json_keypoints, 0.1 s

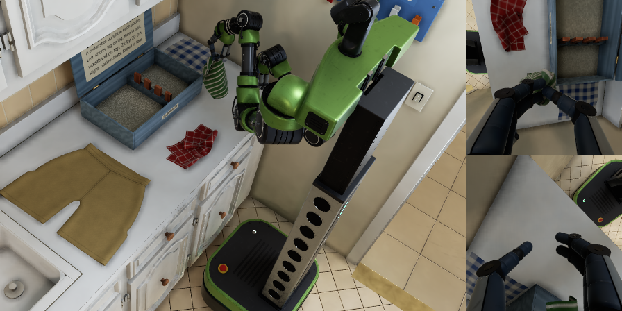R 430 -324 109, 5 -5 -100, -75 66 -7, 36, tips 0 -27 145, 12 26 147, -12 26 147. L 555 -135 286, 15 16 -98, 99 -11 14, 0, tips 0 5 143, 12 -6 145, -12 -5 145. Base. Camera -259 1169 1539, 28 -58 -77, -79 -59 15
{"right": {"points": [423.4, -318.6, 228.8, 450.8, -342.8, 111.1, 408.9, -305.6, 107.1], "thumb": [0.0, -27.2, 145.3], "index": [11.5, 26.0, 146.7], "middle": [-11.5, 26.1, 146.8]}, "left": {"points": [536.5, -154.1, 402.5, 564.5, -135.9, 286.9, 544.8, -133.8, 284.1], "thumb": [0.0, 5.4, 142.6], "index": [11.5, -5.7, 144.9], "middle": [-11.5, -5.1, 145.2]}, "base": [0.0, 0.0, 0.000]}

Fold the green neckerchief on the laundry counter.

{"right": {"points": [423.4, -318.6, 228.8, 450.7, -342.8, 111.1, 408.9, -305.6, 107.1], "thumb": [0.0, -27.3, 145.2], "index": [11.5, 25.8, 146.7], "middle": [-11.5, 25.9, 146.8]}, "left": {"points": [549.3, -153.5, 396.2, 576.9, -136.2, 280.3, 557.2, -134.1, 277.6], "thumb": [0.0, -7.0, 136.7], "index": [11.5, 5.2, 140.0], "middle": [-11.5, 6.2, 140.2]}}
